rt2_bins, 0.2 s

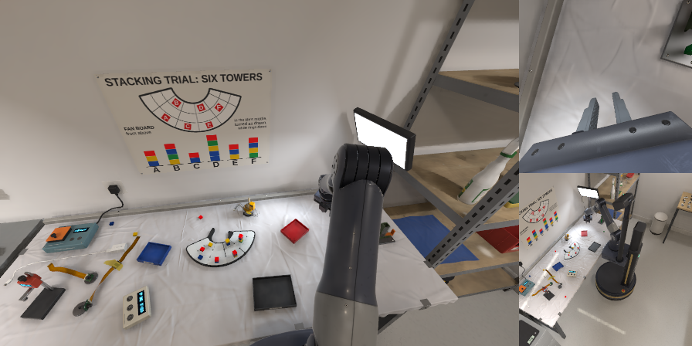R 579 -244 69, 19 -25 -95, -81 -59 -1, 28. Base. Head -8 38. Camera 27 141 758, 78 -11 -62, -14 -99 0

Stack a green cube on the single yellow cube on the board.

0 133 91 122 128 128 118 191 128 128 128 128 128
